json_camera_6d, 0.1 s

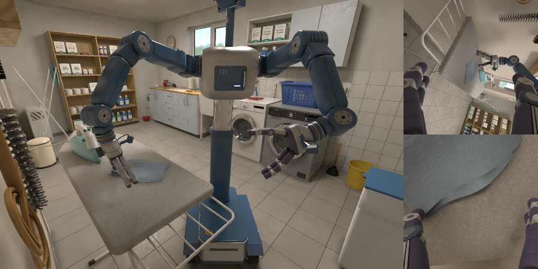R -298 148 692, 16 89 43, 68 22 -70, 126, tips 0 -81 143, 12 90 139, -12 90 139. L 176 57 554, -91 39 10, -40 -86 -32, 126, tips 0 76 146, 12 -74 147, -12 -74 147. Camera 1296, 0 -94 -34
{"right": {"position": [-0.298, 0.148, 0.692], "rotation": [0.719, -0.401, 0.568, 0.677, 0.215, -0.704], "gripper": 0.126, "thumb": [0.000, -0.081, 0.143], "index": [0.012, 0.090, 0.139], "middle": [-0.012, 0.090, 0.139]}, "left": {"position": [0.176, 0.057, 0.554], "rotation": [0.044, 0.335, -0.941, -0.401, -0.857, -0.324], "gripper": 0.126, "thumb": [0.000, 0.076, 0.146], "index": [0.012, -0.074, 0.147], "middle": [-0.012, -0.074, 0.147]}}

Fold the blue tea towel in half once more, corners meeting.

{"right": {"position": [-0.291, 0.142, 0.685], "rotation": [0.719, -0.403, 0.567, 0.676, 0.216, -0.704], "gripper": 0.126, "thumb": [0.000, -0.080, 0.143], "index": [0.012, 0.090, 0.139], "middle": [-0.012, 0.089, 0.139]}, "left": {"position": [0.176, 0.058, 0.554], "rotation": [0.044, 0.335, -0.941, -0.401, -0.857, -0.324], "gripper": 0.126, "thumb": [0.000, 0.075, 0.145], "index": [0.012, -0.073, 0.147], "middle": [-0.012, -0.073, 0.147]}}
